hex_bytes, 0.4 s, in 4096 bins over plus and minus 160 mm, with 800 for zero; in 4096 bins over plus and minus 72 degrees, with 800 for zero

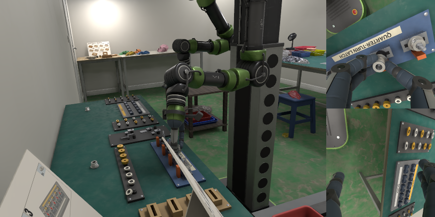R 51 327 1299, -42 88 -22, -78 -47 -41, 126, tips 0 -75 146, 12 74 147, -12 74 147. L 24 382 739, -1 100 9, -22 9 -97, 10, tips 0 14 144, 12 -13 146, -12 -13 146. Base. Camera 450, -2 31 95, 100 6 0

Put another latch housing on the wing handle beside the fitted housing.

800800800800800800000800800800800800800800800800808806884800800800FFF800800800800800800800800800800800800
